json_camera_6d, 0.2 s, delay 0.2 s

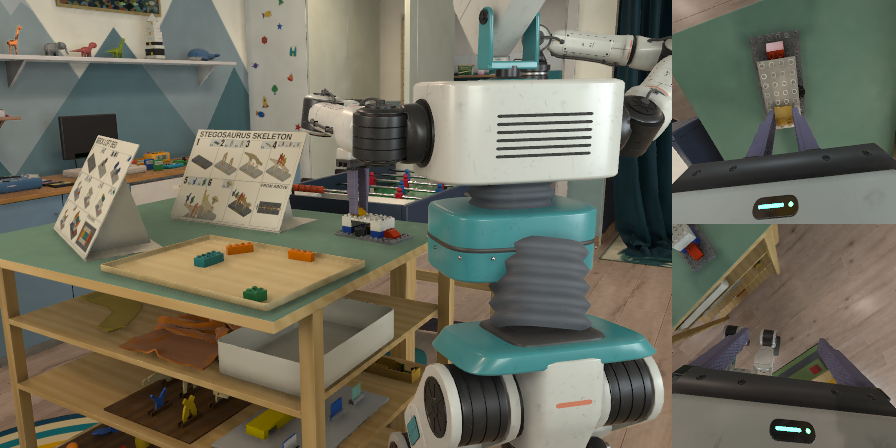R 458 -168 1478, 1 98 22, 98 -5 18, 128. L 61 -42 1683, 1 98 22, -65 18 -74, 30. Base. Camera 394, -2 -98 -22
{"right": {"position": [0.458, -0.168, 1.478], "rotation": [-0.187, -0.211, 0.959, 0.982, -0.055, 0.180], "gripper": 0.128}, "left": {"position": [0.061, -0.042, 1.683], "rotation": [0.764, 0.129, -0.632, -0.645, 0.176, -0.744], "gripper": 0.030}, "base": [0.000, 0.000, 0.000]}

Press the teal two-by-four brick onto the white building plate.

{"right": {"position": [0.458, -0.169, 1.478], "rotation": [-0.188, -0.211, 0.959, 0.982, -0.055, 0.180], "gripper": 0.128}, "left": {"position": [0.061, -0.042, 1.683], "rotation": [0.764, 0.131, -0.632, -0.645, 0.177, -0.743], "gripper": 0.042}, "base": [0.000, 0.000, 0.000]}
